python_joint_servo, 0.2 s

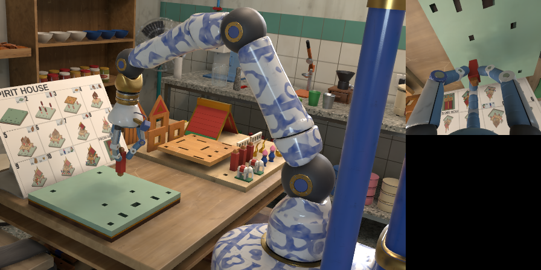R joints -5 27 -3 90 1 58 -44, 569 16 122, 9 0 -100, 70 71 6, 19, tips 0 -17 146, 15 9 146, -16 9 146. Torso joints 491. Base. Camera -197 866 555, 49 -81 -30, -84 -54 8
arm.servo_j([-0.079, 0.463, -0.060, 1.578, 0.026, 1.016, -0.772])
arm.gripper.move(0.019)
arm.move_thumb(0.000, -0.017, 0.146)
arm.move_index(0.015, 0.009, 0.146)
arm.move_middle(-0.016, 0.009, 0.146)
torso.move(0.491)
base.move(0.000, 0.000, 0.000)

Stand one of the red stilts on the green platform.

arm.servo_j([-0.157, 0.576, -0.043, 1.391, 0.016, 1.083, -0.674])
arm.gripper.move(0.005)
arm.move_thumb(0.000, -0.009, 0.142)
arm.move_index(0.005, 0.003, 0.140)
arm.move_middle(-0.005, 0.003, 0.140)
